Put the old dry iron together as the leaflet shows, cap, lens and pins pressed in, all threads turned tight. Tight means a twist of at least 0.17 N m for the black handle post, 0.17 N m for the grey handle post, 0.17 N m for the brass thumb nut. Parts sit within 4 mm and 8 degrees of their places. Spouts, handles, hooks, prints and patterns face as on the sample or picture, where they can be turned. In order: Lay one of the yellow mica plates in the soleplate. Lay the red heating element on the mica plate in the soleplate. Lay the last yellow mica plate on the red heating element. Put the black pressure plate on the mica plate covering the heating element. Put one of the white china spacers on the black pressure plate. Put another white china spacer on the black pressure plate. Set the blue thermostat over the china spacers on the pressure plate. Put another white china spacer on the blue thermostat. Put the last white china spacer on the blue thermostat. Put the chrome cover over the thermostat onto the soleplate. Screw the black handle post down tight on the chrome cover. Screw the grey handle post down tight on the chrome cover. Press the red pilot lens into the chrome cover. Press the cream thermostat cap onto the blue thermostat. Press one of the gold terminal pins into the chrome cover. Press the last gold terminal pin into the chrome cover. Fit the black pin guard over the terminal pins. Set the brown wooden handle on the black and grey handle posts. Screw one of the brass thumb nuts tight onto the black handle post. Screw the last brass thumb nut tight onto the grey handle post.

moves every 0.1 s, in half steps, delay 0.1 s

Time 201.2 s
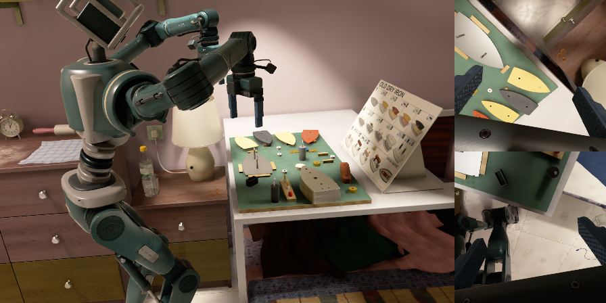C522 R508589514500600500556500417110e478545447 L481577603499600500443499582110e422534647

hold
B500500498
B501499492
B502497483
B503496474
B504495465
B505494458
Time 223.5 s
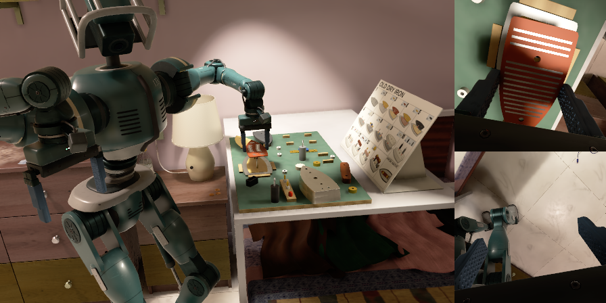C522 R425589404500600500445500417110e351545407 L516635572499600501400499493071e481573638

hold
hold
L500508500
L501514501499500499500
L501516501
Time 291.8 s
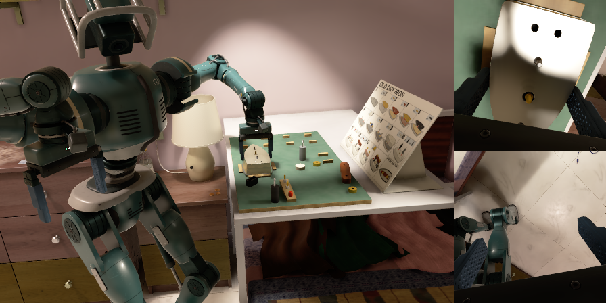C522 R425589404500600500445500417110e351545407 L516643573499600500400499494090e483569637

hold
hold
hold
L500494500
L500482500
L500466500500496500500
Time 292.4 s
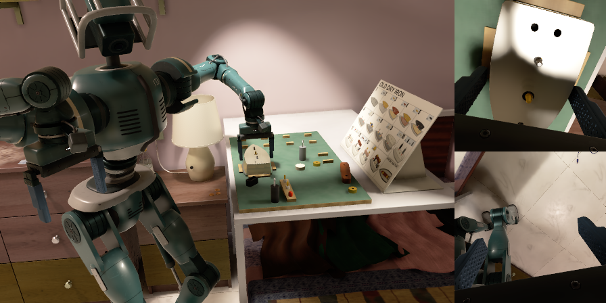C522 R425589404500600500445500417110e351545407 L516643573499600500400499494100e483569637

L500452497500488500500e490508502
L501448487501478501500
L503454476501468501500
L506464464500464500460
L507474454500462500460
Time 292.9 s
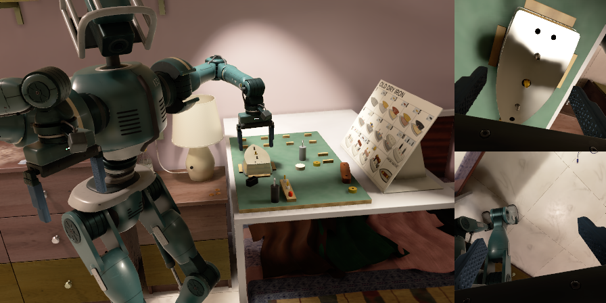C522 R425589404500600500445500417110e351545407 L517631570499600500402499479100e483570637

L508482450500462500460
L508488447500460500460
L508494447500460500460
L509496446500462500466
L509498446500462500500
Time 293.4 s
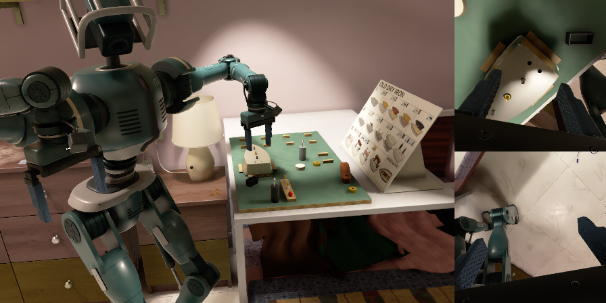C522 R425589404500600500445500417110e351545407 L519627557500600501416500446064e498569629

L508500444500462500500
L509500446499460501500
L509500446499460501500e542494452
L508500447500462500500e539490452
L509500446501462499500
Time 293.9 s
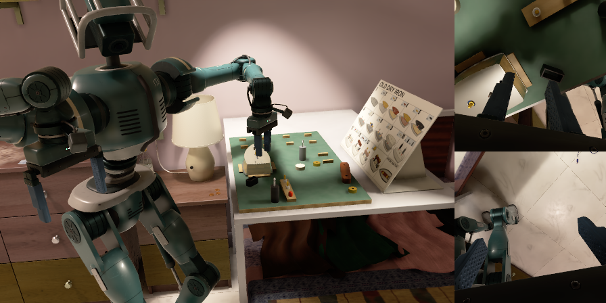C522 R425588404500600500445500417110e351545407 L521626542499600501441500419039e512568616

L509500446500462500500
L509500446499462499500
L508500447499462499500
L506500446500460500500
L508500444500460500500
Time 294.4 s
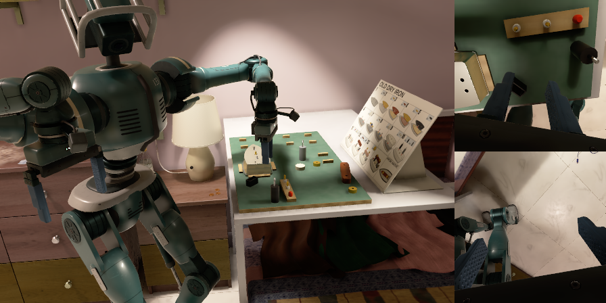C522 R425588404500600500445500417110e351545407 L524627528500600501473501404039e522567602

L509500446500462500500
L509500446500462500500e520494445
L508500447500462500500e518492446
L507504452499466499500
L506510464499472499500
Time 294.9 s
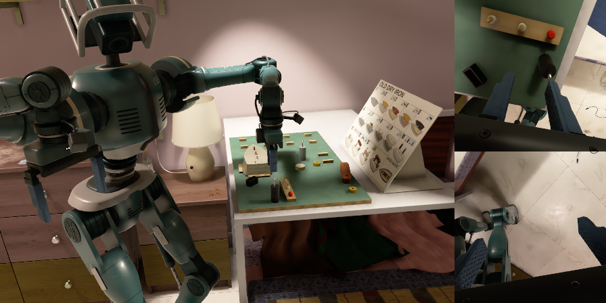C522 R425588404500600500445500417110e351545407 L526627513499600502509502400039e528566587

L503508479500482500500
hold
hold
hold
hold
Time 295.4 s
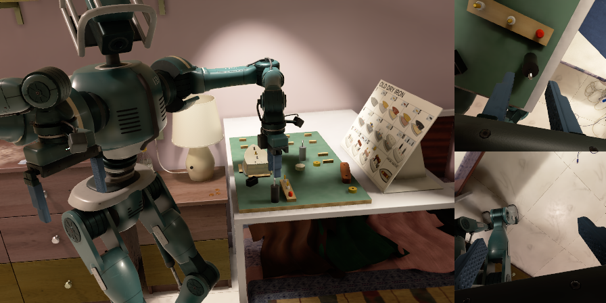C522 R425589404500600500445500417110e351545407 L527628508500600502523502403039e529567582

L500504500499486499500
L500510500499474499500
L500512500500466500500
L500512500499464501500
L500514500499468501500
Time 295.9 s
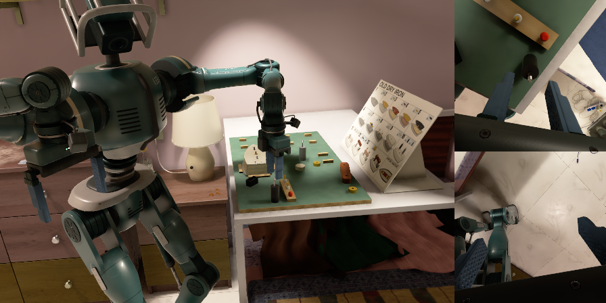C522 R425589404500600500445500417110e351545407 L527630508500600501542501409039e529568582

L499518501500476500500
L500528500500486500500
L500540500
L500548500
L500548500e501512493
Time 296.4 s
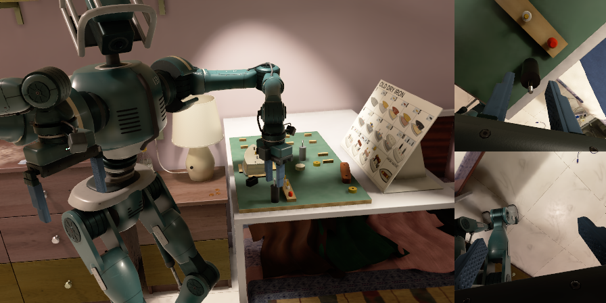C522 R425589404500600500445500417110e351545407 L527638508500600501555501417039e529571582

L500538500
L500522500
L500510500
L500504500
hold
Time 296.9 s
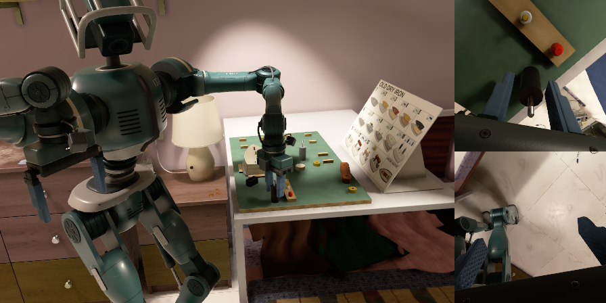C522 R425588404500600500445500417110e351545407 L527645508500600501555501417039e529573581

hold
L500500500500500500476
hold
hold
hold
hold
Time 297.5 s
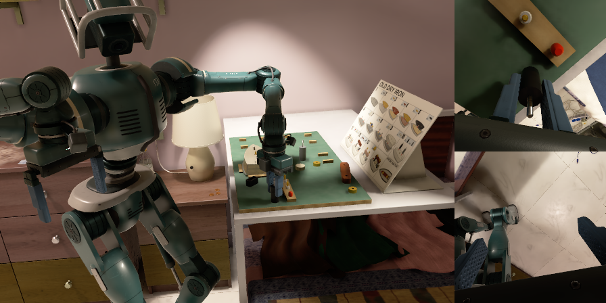C522 R425589404500600500445500417110e351545407 L527645508500600501555501417024e529574581

hold
L500498500
L500488500500498500500
L499474501500496500500
L498456511500488500500
L495442528500478500500
L492440556500470500500
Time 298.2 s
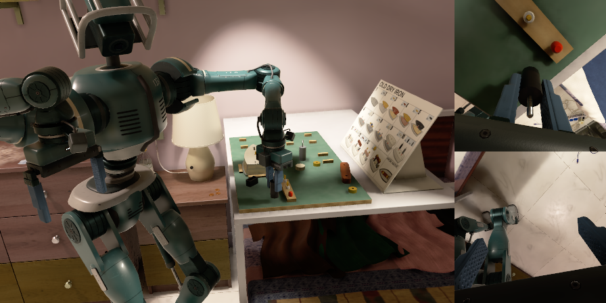C522 R425589404500600500445500417110e351545407 L527640509500600501559501419024e529571583

L490448578501466501500
L488466592501464501500
L487480600501464501500
L486490601500464500500
L486496601500466500500
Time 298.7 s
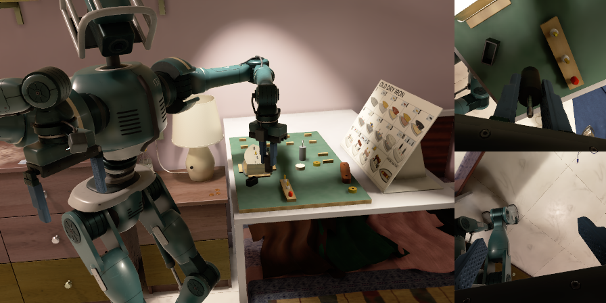C522 R425589404500600500445500417110e351545407 L524628529499600501581501441024e521568604

L486500601501466501500
L487500602501464501500
L487500602501464501500
L486500601503466500500
L486500601501466499500
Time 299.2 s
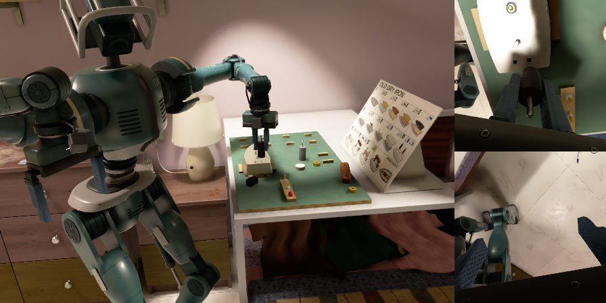C522 R425589404500600500445500417110e351545407 L520627557499600500596501471024e498569629

Re500500500 L487500600500464500500e387512551
L488502592501468501500
L490504578501474501500
L494506554500480500500
L497508530501488499500
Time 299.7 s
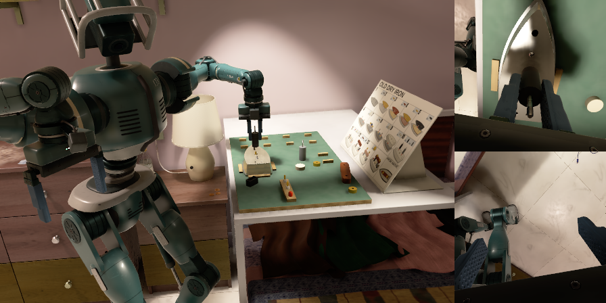C522 R425588404500600500445500417110e351545407 L516627582499600501600501500024e471571641

L499506513
L500502503500498500500
hold
hold
L500502500500486500500
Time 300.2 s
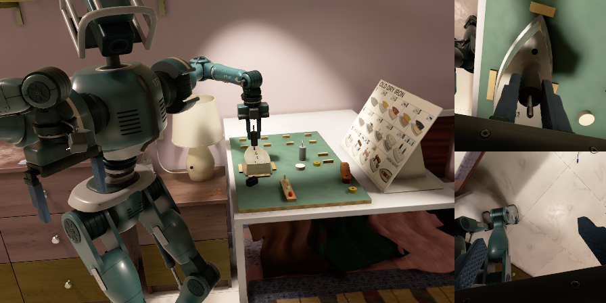C522 R425589404500600500445500417110e351545407 L516629586499600501600501506024e466571642

L500504500500470500500
L499504499500464500500
L499504499500464500500e501506499
L500504500500462500500
L500504500499464501500
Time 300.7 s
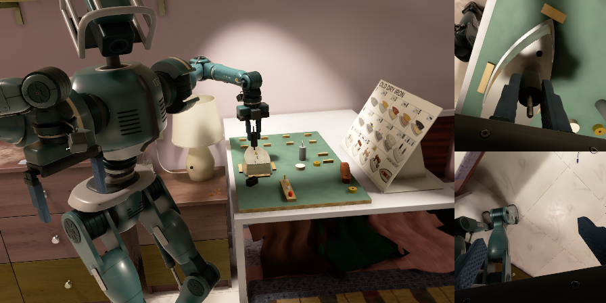C522 R425589404500600500445500417110e351545407 L515629586499600501595500530024e466571642

L500506500499478501500
L500510500500492500500
L500514500
L500512500
L500506500
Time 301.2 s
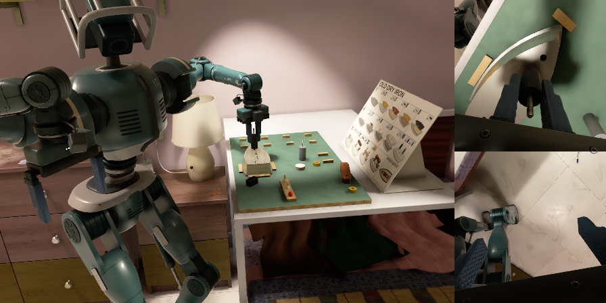C522 R425589404500600500445500417110e351545407 L515632586499600501589501547024e466571642

L500504500
hold
hold
L500504500500544500500e501502499
L500504500500588500500
L500504500500606500500e499498501
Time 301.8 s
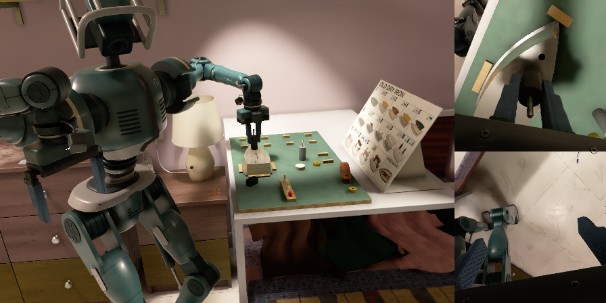C522 R425589404500600500445500417110e351545407 L515632586499600501596501527024e467571642

L500504500500608500500
L500504500500608500500e499500501
L500504500500608500500
L500504500500608500500
L500504500500608500500e500496500
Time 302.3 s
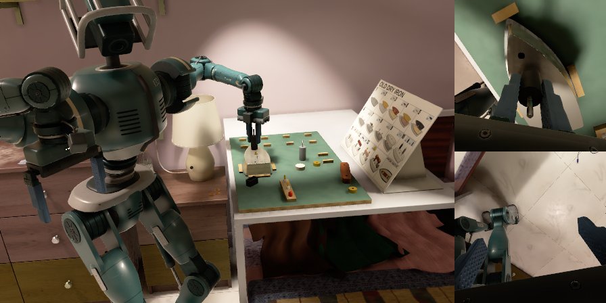C522 R425589404500600500445500417110e351545407 L516632586499600501576501435024e467570642

L500504500500608500500
L500504500500608500500
L499504501500608500500e499496501
L499504501500608500500
L499504501500608500500e499500501
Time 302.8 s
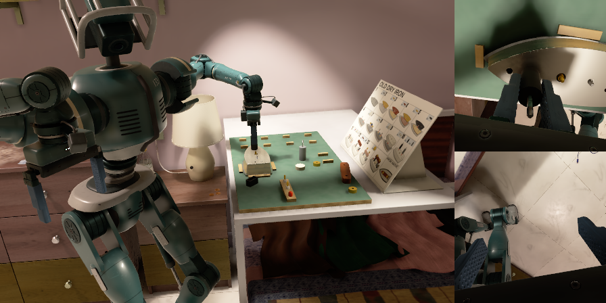C522 R425589404500600500445500417110e351545407 L516632586499600501487501401024e467568642

L499504501500608500500
L499504501500608500500e499502501
L499504501500608500500
L499504501500608500500
L499504501500608500500e499498501
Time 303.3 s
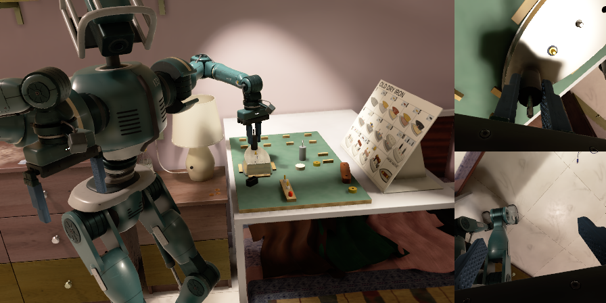C522 R425589404500600500445500417110e351545407 L516632586499600501410500456024e467568642

L499504501500608500500
L499504501500606500500
L500504503500608500500e497498500
L500504503500608500500
L500504503500608500500
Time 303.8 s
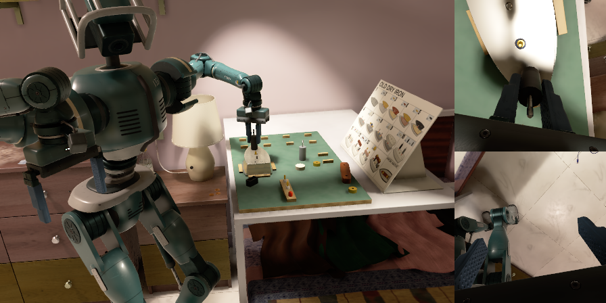C522 R425589404500600500445500417110e351545407 L515632586499600501414499551024e467567642

L500504503500608500500e501498499
L501504501500608500500
L501504501500606500500
L501504501500608500500e500500500
L501504501500608500500
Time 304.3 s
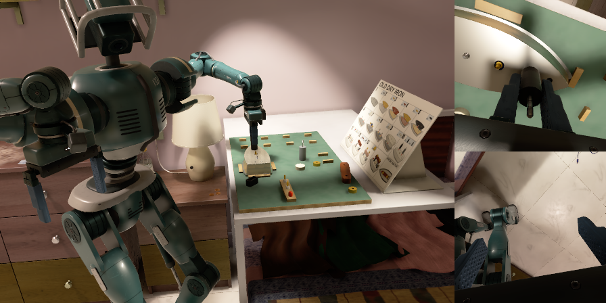C522 R425589404500600500445500417110e351545407 L515632586499600501495499600024e467566642

L501504501500608500500
L500504500500600500500e500498500
L500504500500564500500
hold
L500504500500506500500
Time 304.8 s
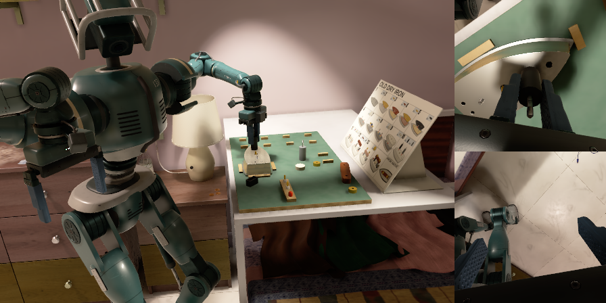C522 R425589404500600500445500417110e351545407 L515632586499600501566500575024e467566642

hold
hold
L500504500500500500510
L500504500500500500507
hold
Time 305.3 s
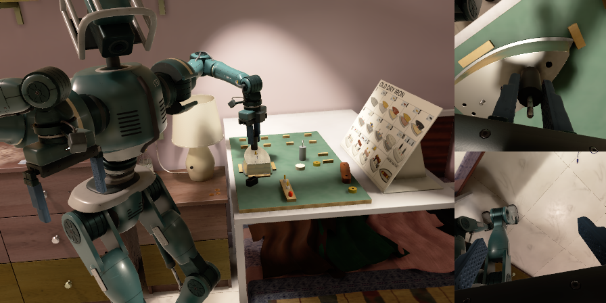C522 R425589404500600500445500417110e351545407 L515633586499600501567500575030e467565641

hold
L500500500500494500500
L500500500500456500500
L500500500500416500500e499504501
L500500500500398500500
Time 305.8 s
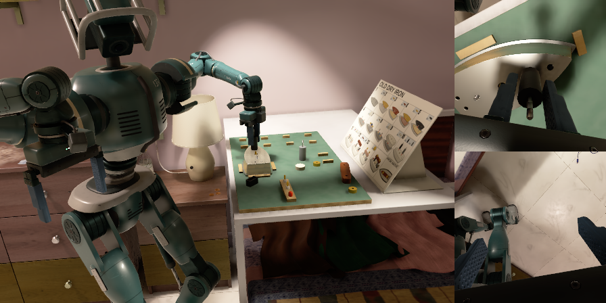C522 R425588404500600500445500417110e351545407 L515633586499600501549500587031e467565641

L503500500500396500500
L500500500500394500500e500504500
L500500500500394500500
L500500500500394500500e499506501
L500500500500394500500
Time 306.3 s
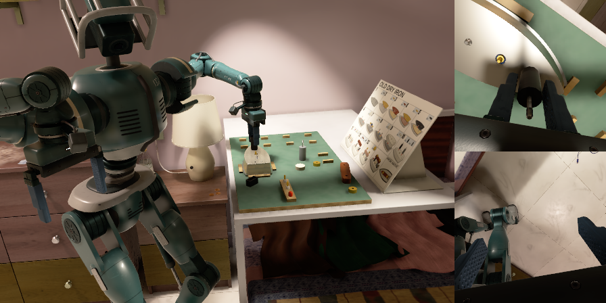C522 R425589404500600500445500417110e351545407 L515633586499600501455499589031e467566642

L500500500500394500500
L500500500500394500500e499506501
L501500499500394500500
L500500500500394500500
L500500500500394500500e497504503
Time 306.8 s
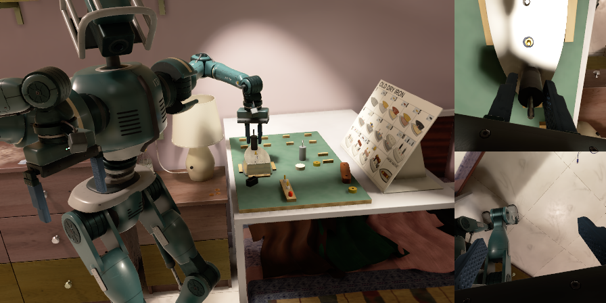C522 R425588404500600500445500417110e351545407 L516633586499600501401499512031e468567642

L500500500500394500500
L500500500500394500500
L500500500500394500500e499504501
L500500500500394500500
L500500500500394500500e499506501
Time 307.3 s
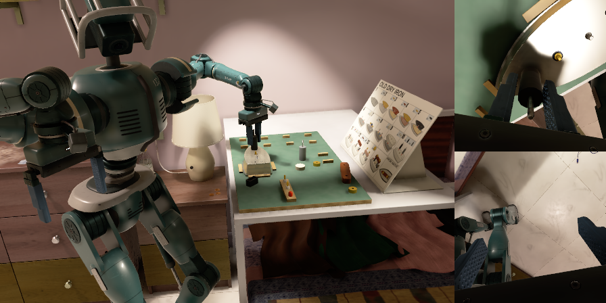C522 R425589404500600500445500417110e351545407 L516633586499600501435500424031e467568642

L500500500500394500500
L500500500500394500500e500504503
L500500500500394500500
L500500500500394500500e500506500
L499500499500394500500
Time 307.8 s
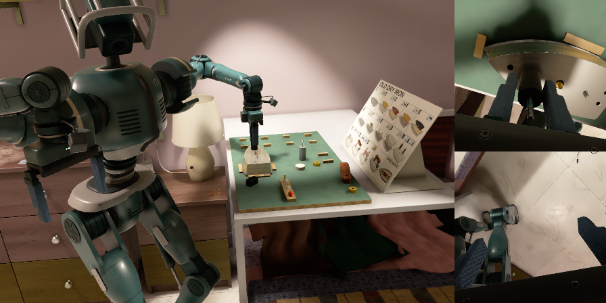C522 R425589404500600500445500417110e351545407 L516633586499600501528501404031e467569642

Re501500499 L499500499500394500500e500508500
L500500500500394500500
L501500501500394500500
L500500500501394501500e504506498
L501500499500394500500
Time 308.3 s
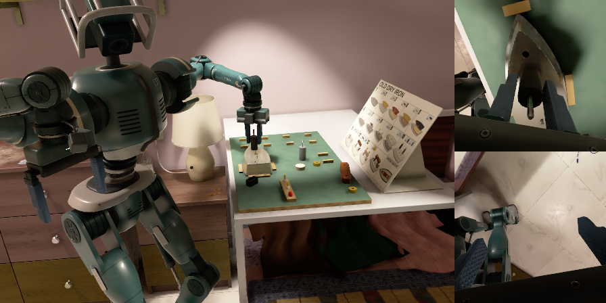C522 R425589404500600500445500417110e351545407 L515633586499600501595501470031e467569642

L500500500500394500500e497508500
L500500500500400500500
L500500500500438500500
L500500500500478500500
L500500500
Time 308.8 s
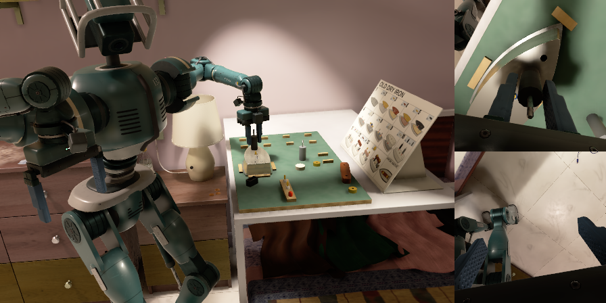C522 R425589404500600500445500417110e351545407 L516633586499600501589500545031e467571642

L500500500500500500484
hold
hold
hold
hold
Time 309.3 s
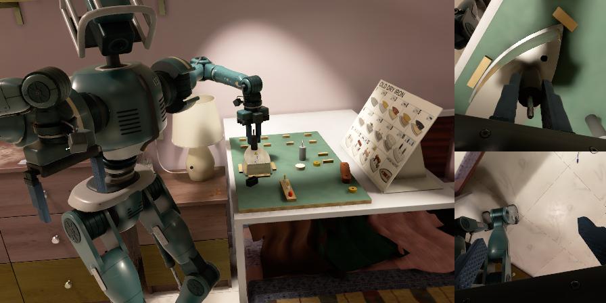C522 R425589404500600500445500417110e351545407 L515633586499600501589500546024e467571642

hold
L500500500500544500500
L500500500500588500500e500500500
L500500500500604500500
L500500500500606500500
L500500500500606500500e503498497
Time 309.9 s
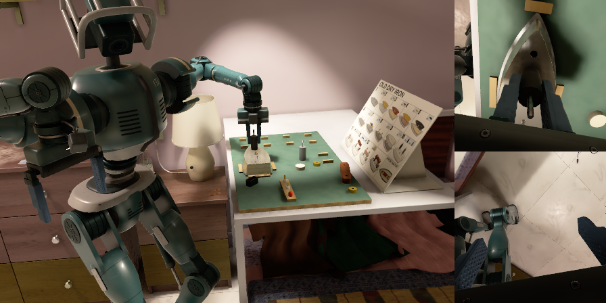C522 R425589404500600500445500417110e351545407 L515633586499600501599501486024e467570642

L500500500500606500500
L500500500500606500500e501500499
L500500500500606500500
L500500500500606500500
L500500500500606500500e504496501
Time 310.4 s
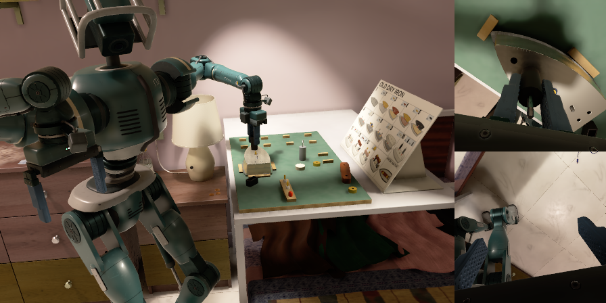C522 R425589404500600500445500417110e351545407 L515633586499600501543501410024e467569642

L500500500500606500500
L500500500500606500500e503500500
L500500500500608500500
L500500500500606500500e503502500
L501500499500606500500
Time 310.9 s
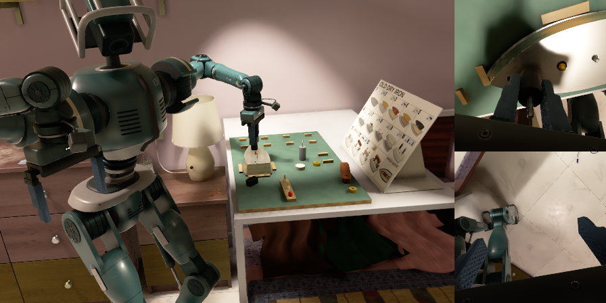C522 R425588404500600500445500417110e351545407 L515633586499600501448500414024e467568642

L501500499500606500500
L501500499500606500500e501498501
L500500500500606500500
L500500500500608500500
L501500499500608500500e503498500
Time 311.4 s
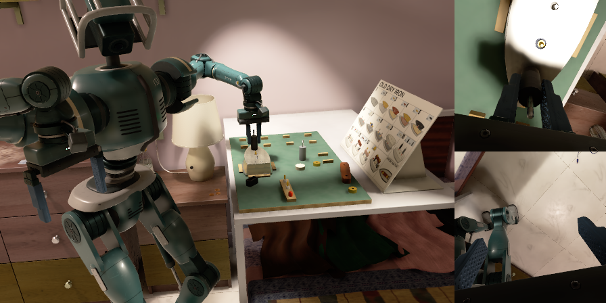C522 R425588404500600500445500417110e351545407 L515633586499600501400499496024e468567642

L501500499500606500500
L501500499500606500500
L500500500500606500500e501500499
L500500500500606500500
L500500500500606500500
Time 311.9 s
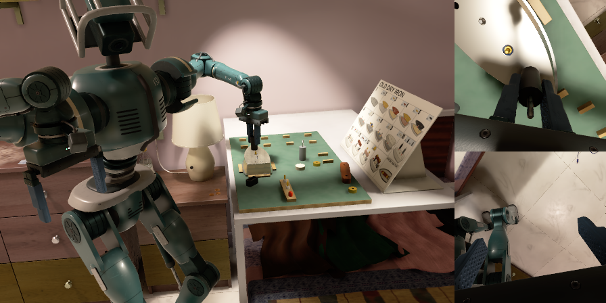C522 R425589404500600500445500417110e351545407 L515633586499600501442499581024e468566641

L501500499500606500500e499502501
L501500499500606500500
L500500500500606500500
L500500500500606500500
L500500500500600500500e499500501
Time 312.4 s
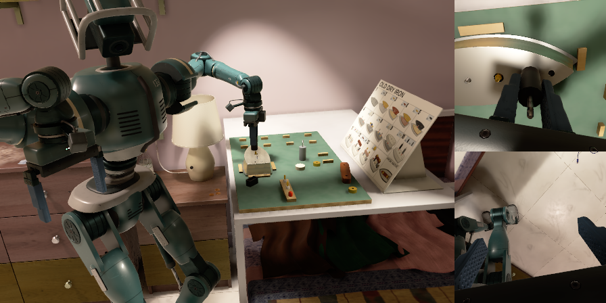C522 R425588404500600500445500417110e351546407 L515633586499600501544500590024e468565641

L500500500500562500500
L500500500500522500500
hold
hold
L500500500500500500510
L500500500500500500507
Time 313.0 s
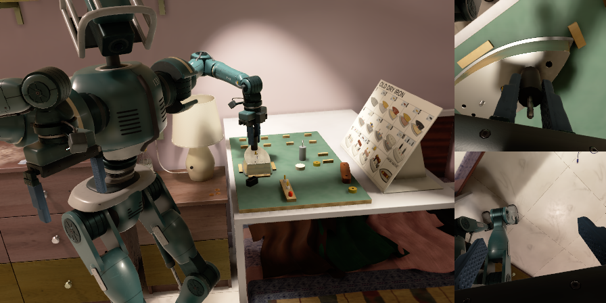C522 R425589404500600500445500417110e351545407 L515633586499600501567500574024e468565641

hold
hold
L500500500500492500500
L500500500500456500500
L500500500500418500500
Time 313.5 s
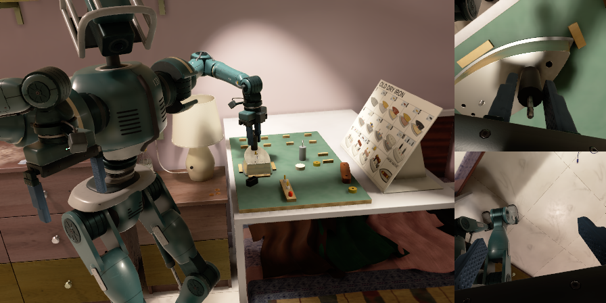C522 R425589404500600500445500417110e351545407 L516633586499600501566500575031e468565641

L500500500500398500500e499506501
L500500500500394500500
L500500500500394500500
L501500499500394500500e503504500
L501500499500394500500
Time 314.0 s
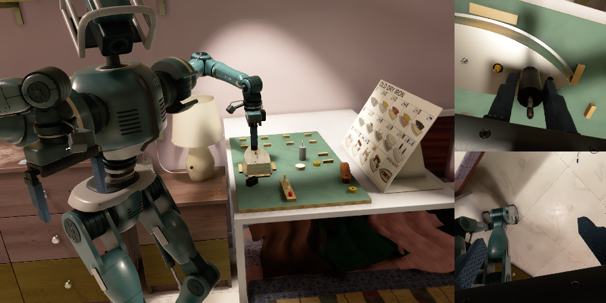C522 R425588404500600500445500417110e351545407 L515633586499600501484499599031e468566641

L500500500500394500500e500506500
L500500500500394500500
L500500500499394499500e499508499
L500500500500394500500
L500500500500394500500
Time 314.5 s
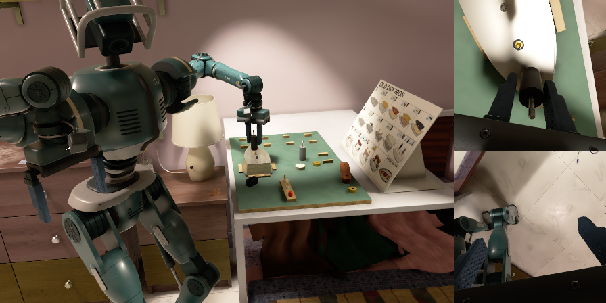C522 R425589404500600500445500417110e351545407 L516633586499600501409499541031e468567641

L500500500500394500500e499504501
L500500500500394500500
L500500500500394500500
L500500500500394500500e499504501
L500500500500394500500
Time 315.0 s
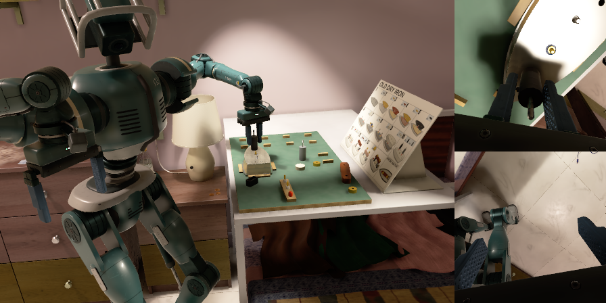C522 R425589404500600500445500417110e351545407 L516633586499600501416499446031e468567641

L500500500500394500500e499506501
L500500500500394500500
L500500500500394500500e501504501
L500500500500394500500
L500500500500394500500e501504501
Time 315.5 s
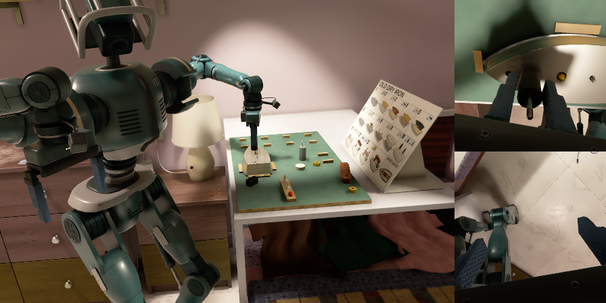C522 R425589404500600500445500417110e351545407 L516633586499600500498500400031e467569642

L500500500500394500500
Re500498500 L500500500500394500500e500508500
L500500500500394500500
L500500500500394500500e503504497
L500500500501394501500
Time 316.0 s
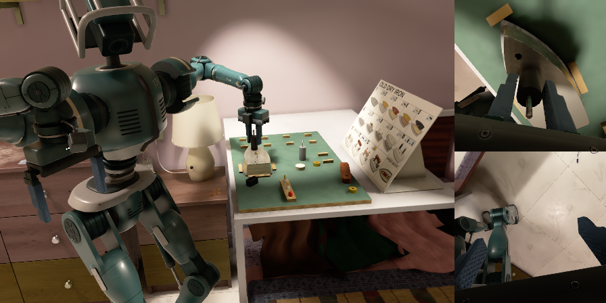C522 R425588404500600500445500417110e351545407 L516633586499600500582501443031e467570642

L500500500500394500500e497508500
L500500500500394500500
L500500500500402500500
L500502500500438500500
L500500500500476500500
